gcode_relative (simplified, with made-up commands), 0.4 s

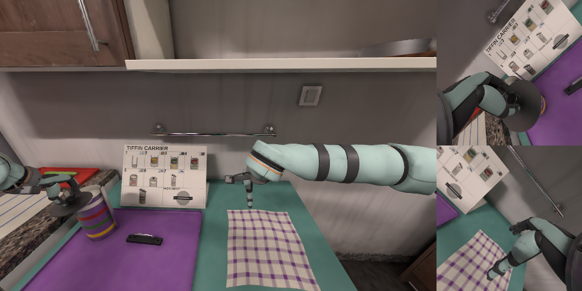R 527 -70 245, 0 0 -100, 100 0 0, 81, tips 13 -10 103, 18 89 104, 3 90 105. L 483 478 237, 0 -1 -100, -100 -5 0, 16, tips 13 -24 104, 18 -54 105, 4 -52 105. Base. Camera 170 7 578, 90 4 -43, 4 -100 0

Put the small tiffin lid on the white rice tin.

T1 G91 G1 X-0.5 Y-0.8 Z0.2
T2 G91 G1 X4.4 Y6.5 Z-0.4 A0.1 B0.2 C0.2 S1.4
